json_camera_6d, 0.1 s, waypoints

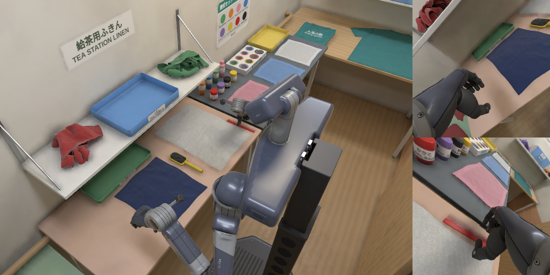R 205 -91 1820, 0 70 72, 52 -61 59, 25, tips 16 19 106, 17 74 107, 6 44 74, -10 40 66, -21 39 60. L -211 330 1200, 0 69 72, 75 48 -46, 42, tips 15 -19 124, 21 -75 125, 4 -75 125, -12 -76 122, -28 -77 110. Base. Camera 1279, 0 -69 -72
{"right": {"position": [0.205, -0.091, 1.820], "rotation": [-0.853, -0.375, 0.362, 0.521, -0.612, 0.595], "gripper": 0.025, "thumb": [0.016, 0.019, 0.106], "index": [0.017, 0.074, 0.107], "middle": [0.006, 0.044, 0.074], "ring": [-0.010, 0.040, 0.066], "little": [-0.021, 0.039, 0.060]}, "left": {"position": [-0.211, 0.330, 1.200], "rotation": [0.663, -0.539, 0.520, 0.749, 0.477, -0.460], "gripper": 0.042, "thumb": [0.015, -0.019, 0.124], "index": [0.021, -0.075, 0.125], "middle": [0.004, -0.075, 0.125], "ring": [-0.012, -0.076, 0.122], "little": [-0.028, -0.077, 0.110]}, "base": [0.000, 0.000, 0.000]}

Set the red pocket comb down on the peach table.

{"right": {"position": [0.205, -0.091, 1.821], "rotation": [-0.853, -0.375, 0.362, 0.521, -0.612, 0.595], "gripper": 0.025, "thumb": [0.016, 0.019, 0.106], "index": [0.017, 0.075, 0.107], "middle": [0.006, 0.044, 0.075], "ring": [-0.010, 0.040, 0.066], "little": [-0.021, 0.039, 0.060]}, "left": {"position": [-0.211, 0.330, 1.200], "rotation": [0.660, -0.539, 0.523, 0.751, 0.474, -0.460], "gripper": 0.042, "thumb": [0.015, -0.018, 0.124], "index": [0.021, -0.075, 0.125], "middle": [0.004, -0.075, 0.124], "ring": [-0.012, -0.077, 0.122], "little": [-0.027, -0.078, 0.110]}, "base": [0.000, 0.000, 0.000]}
